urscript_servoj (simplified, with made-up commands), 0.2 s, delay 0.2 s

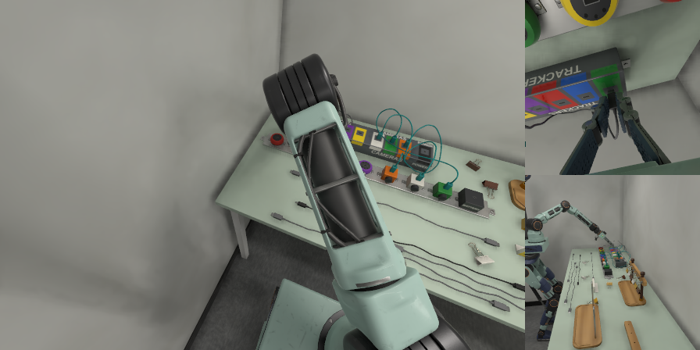R joints -45 63 -28 79 -31 5 71, 750 263 92, 71 -1 -70, 2 100 0, 15. Torso joints 359. Base. Camera -14 162 725, 54 22 -82, 38 -92 0
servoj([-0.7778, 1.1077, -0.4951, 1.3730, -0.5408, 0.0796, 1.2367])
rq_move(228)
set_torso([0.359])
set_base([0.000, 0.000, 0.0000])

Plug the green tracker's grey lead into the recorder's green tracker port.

servoj([-0.7568, 1.1319, -0.4661, 1.3462, -0.5404, 0.1056, 1.2272])
rq_move(255)
set_base([0.000, 0.000, -0.0001])
